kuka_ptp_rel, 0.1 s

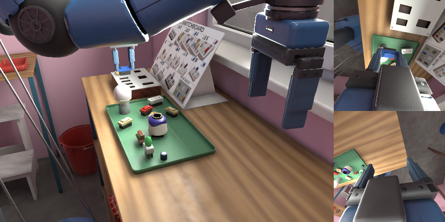R joints 9 26 89 0 -114 -9, 570 -295 279, 0 0 -100, 0 -100 0, 94. L joints 19 -10 112 1 -102 82, 353 306 157, 0 -1 -100, 98 19 0, 44. Torso joints 831. Base. Camera 356 -625 457, 14 87 -46, 99 -17 -2

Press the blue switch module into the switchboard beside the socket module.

L: PTP_REL {A1 4.31, A2 1.64, A3 -2.20, A4 -0.02, A5 0.56, A6 -4.31}
L: GRIP(33.7)
